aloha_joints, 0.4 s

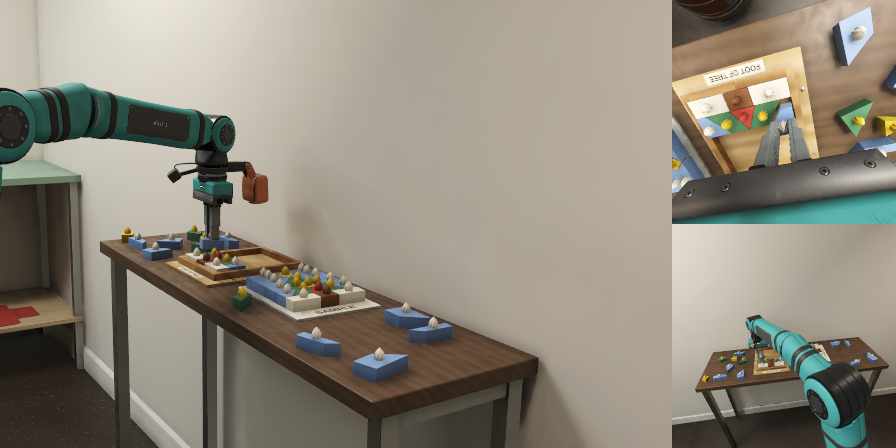R joints -37 17 82 0 81 25, 673 468 76, 0 0 -100, -22 98 0, 14. Camera 312 -1240 437, 35 92 -19, 93 -36 3
[-0.653, 0.300, 1.428, -0.001, 1.412, 0.430, 0.13]

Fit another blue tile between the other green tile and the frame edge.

[-0.655, 0.303, 1.480, -0.001, 1.358, 0.433, 0.06]
